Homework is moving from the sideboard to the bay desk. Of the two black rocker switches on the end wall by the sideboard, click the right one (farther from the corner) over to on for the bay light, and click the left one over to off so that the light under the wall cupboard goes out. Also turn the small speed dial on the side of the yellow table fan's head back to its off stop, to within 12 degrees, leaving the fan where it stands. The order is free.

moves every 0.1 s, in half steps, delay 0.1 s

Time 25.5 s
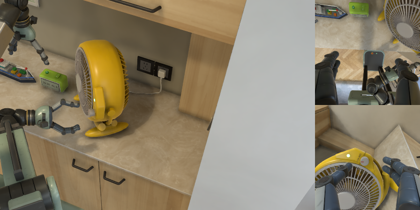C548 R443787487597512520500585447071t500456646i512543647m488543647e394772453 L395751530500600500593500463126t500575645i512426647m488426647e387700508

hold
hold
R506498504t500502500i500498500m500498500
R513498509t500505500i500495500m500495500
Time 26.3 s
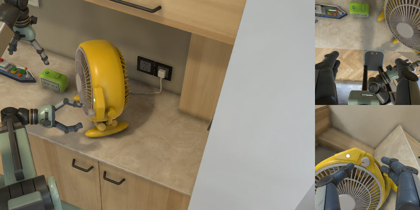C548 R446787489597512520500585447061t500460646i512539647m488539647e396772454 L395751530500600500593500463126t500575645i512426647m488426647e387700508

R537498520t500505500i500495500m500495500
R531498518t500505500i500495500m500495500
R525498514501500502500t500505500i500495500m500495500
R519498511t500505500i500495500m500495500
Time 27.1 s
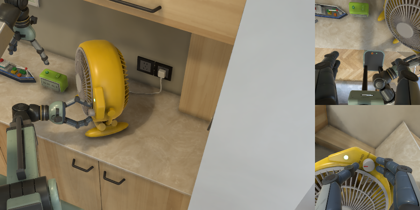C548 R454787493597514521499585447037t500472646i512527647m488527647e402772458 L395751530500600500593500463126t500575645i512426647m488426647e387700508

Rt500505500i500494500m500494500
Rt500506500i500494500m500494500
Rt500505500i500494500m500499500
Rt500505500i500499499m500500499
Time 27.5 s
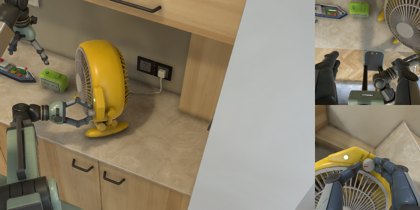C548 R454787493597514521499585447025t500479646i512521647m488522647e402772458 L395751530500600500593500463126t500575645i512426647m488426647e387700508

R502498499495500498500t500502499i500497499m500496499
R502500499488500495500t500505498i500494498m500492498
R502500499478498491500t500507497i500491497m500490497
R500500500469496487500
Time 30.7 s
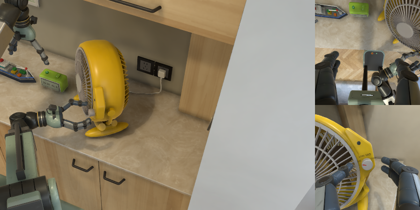C548 R451787492597500526525515404068t500456645i512541647m488542647e400778454 L395751530500600500593500463126t500575645i512426647m488426647e387700508

R431490474
R425488470
R430488472
R444490477
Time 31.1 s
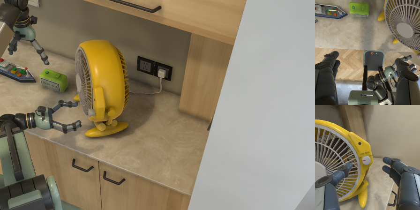C548 R441786488597500526525515404071t500455645i512543647m488543647e392777451 L395751530500600500593500463126t500575645i512426647m488426647e387700508

R463494485
hold
hold
hold
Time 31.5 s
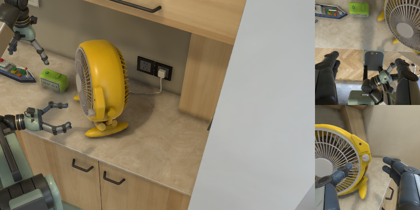C548 R433785485597500526525515404071t500455645i512543647m488543647e386776449 L395751530500600500593500463126t500575645i512426647m488426647e387700508

hold
hold
hold
hold
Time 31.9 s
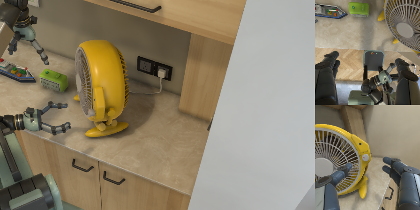C548 R433785485597500525525515404071t500455645i512543647m488543647e386776449 L395751530500600500593500463126t500575645i512426647m488426647e387700508

hold
hold
hold
hold
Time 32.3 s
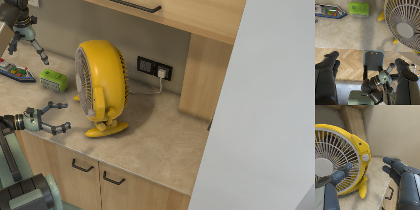C548 R433785485597500525525515404071t500455645i512543647m488543647e386776449 L395751530500600500593500463126t500575645i512426647m488426647e387700508

hold
hold
hold
hold
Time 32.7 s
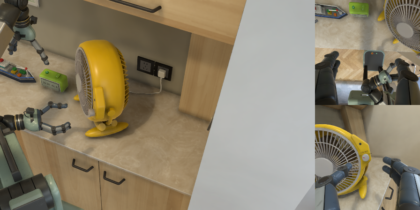C548 R433785485597500525525515404071t500455645i512543647m488543647e386776449 L395751530500600500593500463126t500575645i512426647m488426647e387700508

hold
hold
hold
hold
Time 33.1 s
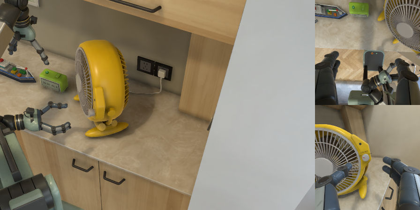C548 R433785485597500525525515404071t500455645i512543647m488543647e386776449 L395751530500600500593500463126t500575645i512426647m488426647e387700508

hold
hold
hold
hold
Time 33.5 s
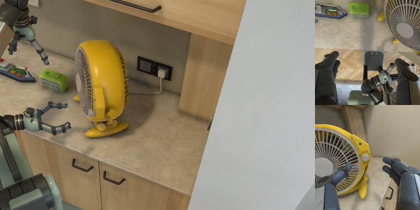C548 R433785485597500525525515404071t500455645i512543647m488543647e386776449 L395751530500600500593500463126t500575645i512426647m488426647e387700508

hold
hold
hold
hold
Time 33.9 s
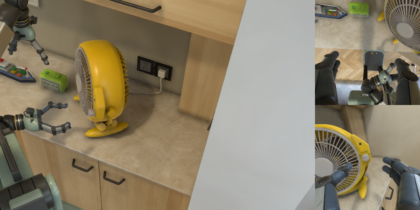C548 R433785485597500525525515404071t500455645i512543647m488543647e386776449 L395751530500600500593500463126t500575645i512426647m488426647e387700508

done
